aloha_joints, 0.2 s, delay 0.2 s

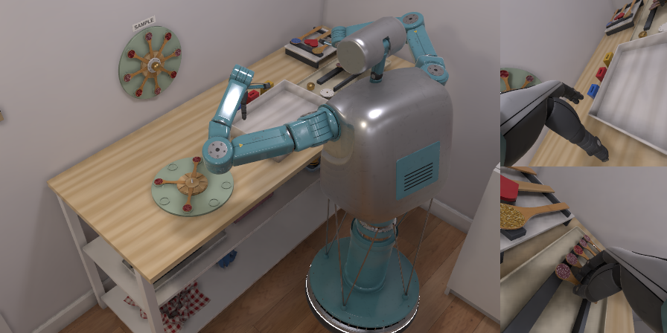R joints 114 35 -115 85 70 -93 126, 609 -316 841, 0 0 -100, 26 -97 0, 6, tips 15 36 124, 24 56 126, 6 57 126. L joints 65 77 -28 132 79 -82 35, 457 305 972, 0 0 -100, -97 26 0, 96, tips 15 12 123, 21 -106 124, 4 -106 125. Torso joints 189. Base. Camera -893 1034 2120, 63 -36 -68, -51 -86 -2
[1.133, 1.352, -0.494, 2.310, 1.373, -1.437, 0.608, 1.00, 0.015, 0.012, 0.123, 0.021, -0.106, 0.124, 0.004, -0.106, 0.125, 1.985, 0.612, -2.008, 1.485, 1.214, -1.623, 2.200, 0.06, 0.015, 0.036, 0.124, 0.024, 0.056, 0.126, 0.006, 0.057, 0.126, 0.189, 0.000, 0.000, 0.000]

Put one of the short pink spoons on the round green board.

[1.136, 1.349, -0.495, 2.308, 1.372, -1.440, 0.608, 1.00, 0.015, 0.012, 0.123, 0.021, -0.106, 0.124, 0.004, -0.106, 0.125, 2.104, 0.512, -1.969, 1.407, 1.389, -1.807, 2.288, 0.00, 0.016, 0.050, 0.120, 0.023, 0.051, 0.124, 0.005, 0.049, 0.123, 0.188, 0.000, 0.000, 0.000]
